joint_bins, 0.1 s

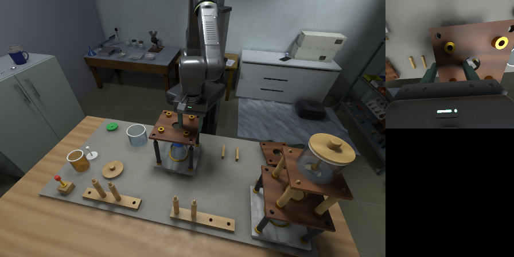R joints -42 30 98 0 51 18, 422 235 205, 1 1 -100, 39 -92 0, 63. Torso joints 473. Base. Camera 837 521 655, -62 -41 -67, -57 82 2

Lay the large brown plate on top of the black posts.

128 130 129 128 125 128 122 128 128 128 128
